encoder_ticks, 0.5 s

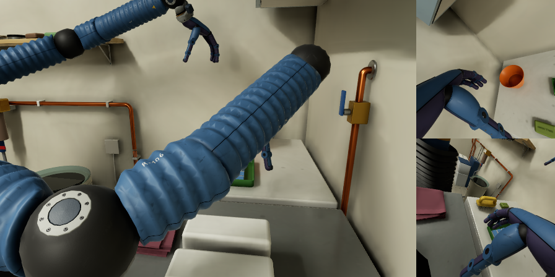R joints 78 58 -49 76 113 -109 -59, 724 -524 146, -21 -1 -98, 2 100 -2, 114, tips 15 -23 140, 23 106 142, 6 106 142, -11 107 137. L joints 116 11 -84 65 -107 85 -127, 905 -69 369, 0 0 -100, -100 0 0, 116, tips 15 27 139, 23 -111 142, 6 -111 142, -11 -111 137. Torso joints 276. Camera 294 -961 368, 56 78 -28, 81 -59 -1
2936,2702,1489,2910,3338,807,1381,114,15,-23,140,23,106,142,6,106,142,-11,107,137,3363,2174,1096,2783,833,3016,606,116,15,27,139,23,-111,142,6,-111,142,-11,-111,137,276

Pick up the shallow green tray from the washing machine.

3050,2577,1286,2768,3368,784,1180,114,15,-23,141,23,106,142,6,106,142,-11,106,137,3364,2175,1096,2784,833,3017,607,116,15,27,139,23,-111,142,6,-111,142,-11,-111,137,276
